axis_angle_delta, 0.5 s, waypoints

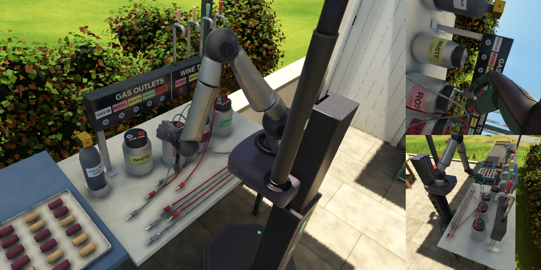R 429 197 283, 51 -73 -45, 84 53 10, 10, tips 14 34 124, 24 60 126, 6 58 125, -10 43 56, -22 41 51. Base. Camera -287 766 993, 53 -57 -62, -70 -71 5

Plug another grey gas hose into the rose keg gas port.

position: 6.8 -6.7 0.3; rotation: -0.70 -0.57 0.43 22.6; gripper: 0.0; thumb: 0.4 2.7 -1.2; index: -0.3 -1.6 -0.6; middle: 0.0 -1.2 -0.6; ring: 0.0 0.0 0.0; little: 0.1 -0.1 0.1
base: 0.0 0.0 0.0
